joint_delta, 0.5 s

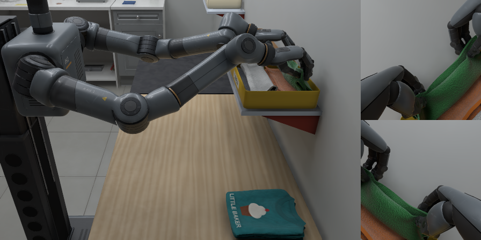R joints 67 32 -34 66 25 -46 34, 853 -142 392, 58 8 -81, 80 13 58, 0, tips 19 45 120, 25 61 125, 6 60 125, -13 52 121. L joints 73 15 -32 54 14 -46 36, 856 18 385, 56 -11 -82, -80 16 -58, 1, tips 18 -44 121, 25 -62 126, 6 -61 127, -13 -51 121. Torso joints 681. Base. Camera 477 -1061 782, 1 86 -51, 100 -1 0

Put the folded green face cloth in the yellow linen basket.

R524514482506583406470500t503526485i498477489m500488494r500500500 L522497507497577400449499t504471484i498527488m500515493r500500500 T499 B500500500
